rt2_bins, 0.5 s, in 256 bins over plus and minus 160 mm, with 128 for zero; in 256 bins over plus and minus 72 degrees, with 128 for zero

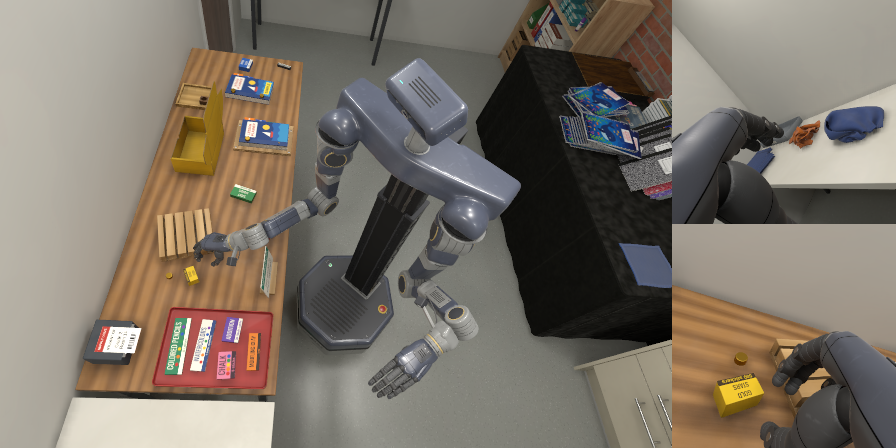R 490 -374 100, 34 -11 -93, 36 -90 24, 34, tips 15 22 124, 24 71 125, 6 71 125, -10 41 65, -21 39 59. L 439 299 329, 56 -14 -82, -79 20 -57, 96, tips 15 12 123, 21 -106 124, 4 -106 125, -13 -107 122, -28 -104 102. Base. Camera 745 200 1322, -48 -24 -85, -64 75 14

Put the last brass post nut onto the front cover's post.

0 189 80 108 131 155 195 164 128 128 128 128 128 128 128 128 128 128 128 128 128 128 128 128 127 128 128 128 128 0 128 128 128 128 128 128 128 128 128 128 128 128 128 128 128 128 128 128
